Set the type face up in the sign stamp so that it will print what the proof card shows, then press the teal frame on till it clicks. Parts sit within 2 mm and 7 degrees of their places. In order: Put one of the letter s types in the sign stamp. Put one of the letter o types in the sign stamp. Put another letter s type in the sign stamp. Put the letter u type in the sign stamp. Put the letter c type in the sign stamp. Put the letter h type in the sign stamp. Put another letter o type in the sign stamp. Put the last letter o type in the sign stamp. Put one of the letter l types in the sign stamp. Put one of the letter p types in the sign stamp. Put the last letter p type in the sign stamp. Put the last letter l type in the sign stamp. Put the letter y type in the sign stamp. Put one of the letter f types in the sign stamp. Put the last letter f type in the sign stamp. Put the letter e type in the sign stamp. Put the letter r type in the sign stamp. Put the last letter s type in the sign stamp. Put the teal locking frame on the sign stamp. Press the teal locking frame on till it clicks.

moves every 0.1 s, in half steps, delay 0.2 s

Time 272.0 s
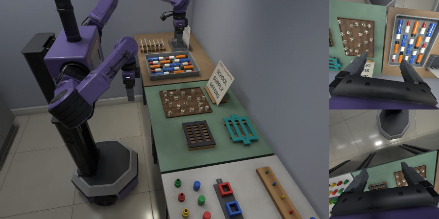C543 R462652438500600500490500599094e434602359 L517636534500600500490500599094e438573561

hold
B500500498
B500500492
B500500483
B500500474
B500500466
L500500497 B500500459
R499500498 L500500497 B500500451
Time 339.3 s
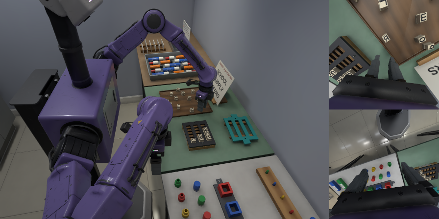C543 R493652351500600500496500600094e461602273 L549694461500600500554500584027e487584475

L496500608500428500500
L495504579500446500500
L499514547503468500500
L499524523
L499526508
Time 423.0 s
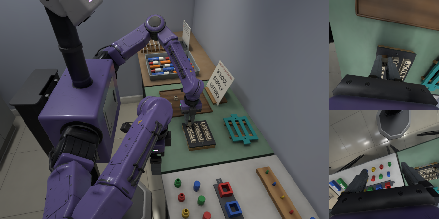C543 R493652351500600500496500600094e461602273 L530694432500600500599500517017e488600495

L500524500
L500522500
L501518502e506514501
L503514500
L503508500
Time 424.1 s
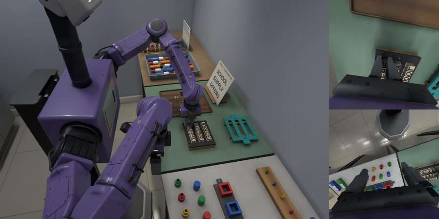C543 R493652351500600500496500600094e461602273 L530700433500600500599500517027e490603493

L498494501
L498470501
L498442501500498500500
L502414503500490500500e474462511
L507402507500476500500
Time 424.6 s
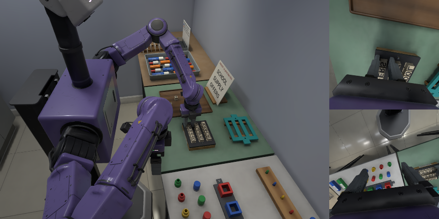C543 R493652351500600500496500600094e461602273 L530699433500600500599500517027e490602494

L514412517500452500500
L521434527500430500500
L527462535498410501500e480466497
L531482537498398501500e485472493
L533492540500392500500e490476490
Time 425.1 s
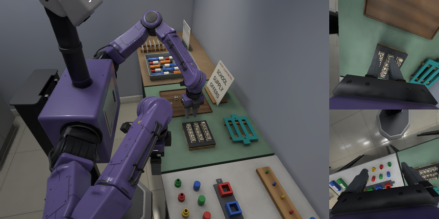C543 R493652351500600500496500600094e461602273 L532682435500600500591500542027e484592495

L533498540500390500500e494478485
L532498538500394500500e494478482
L530500535500402500500e496480481
L525500529500420500500e497484485
L518500522500440500500
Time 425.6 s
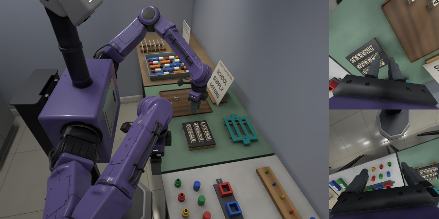C543 R493652351500600500496500600094e461602273 L538681442500600500548500588027e482589493

L510498515500464500500
hold
hold
L501500502500498500500
hold
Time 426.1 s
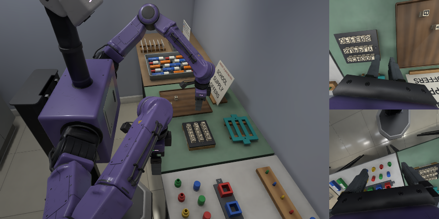C543 R493652351500600500496500600094e461602273 L541681446500600500510500599027e482587491

hold
B500500499
B500500490
B500500474
R499500498 L500500497 B500500454
B500500440
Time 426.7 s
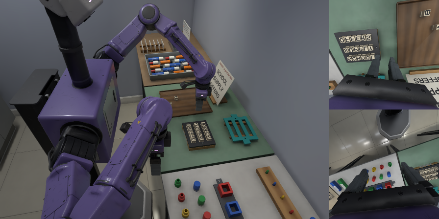C543 R492652350500600500497500600094e460602273 L542681445500600499511501599027e483587491

R498500494 L500500493 B500500434
B500500435
B500500443
B500500457
L500500503 B500500476
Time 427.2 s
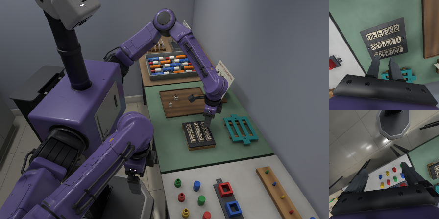C543 R480652334500600500519500598094e434602266 L549681416500600500532500595027e500587475

R502500503 L501500504
hold
L501500504
hold
hold
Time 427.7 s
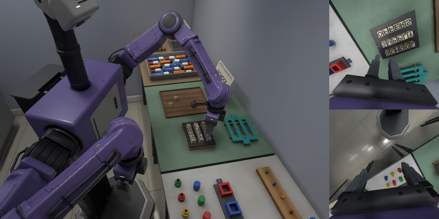C543 R476652330500600500525500597094e423602265 L550681408500600500538500593027e506587468

hold
L509502509500488500521
L521506522502474499500
L540512543502448499500
L557518560500424500500
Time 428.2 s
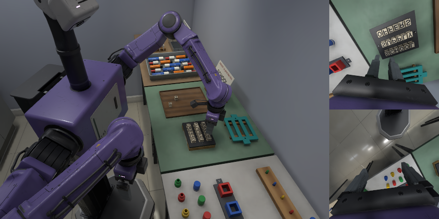C543 R476652330500600500525500597094e423602266 L551681409500600500535500594042e506587468

L572522574500402500500e506508501
L581526587500390500500e510514500
L586526591500382500500e514518495
L589528594500380500500e517522493
L589526594502380499500e521528488
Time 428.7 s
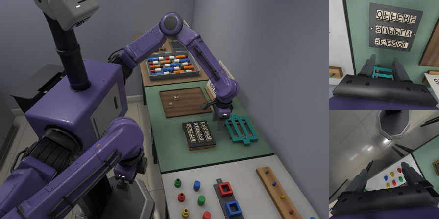C543 R476652330500600500525500597094e423602266 L564685423499600500473500596048e507588468

L589526594502380499500e524534485
L589522594502380499500e526540484
L589518594500380497500e528546485
L586510591500384497500e527550486
L579508584500392497500
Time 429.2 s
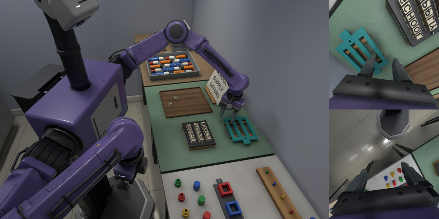C543 R476652330500600500525500597094e423602266 L580690439499600500416499554048e511593466

L563516568502412499500
L546528548500436500500
L528538529500462500500
L513540515
L505532507
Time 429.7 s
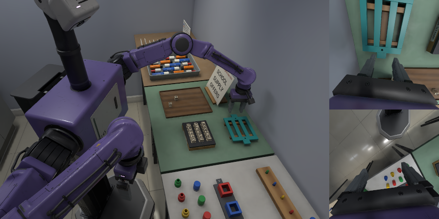C543 R476652331500600500525500597094e423602266 L593693453499600500400499494048e516604463

L501522502
L500514500
L500508500
hold
L500502500
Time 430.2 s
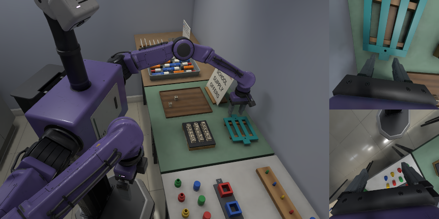C543 R476652330500600500525500597094e423602266 L594698454499600500401499489048e518609462

hold
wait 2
L500506503
L501512504
L500518507
L500520507
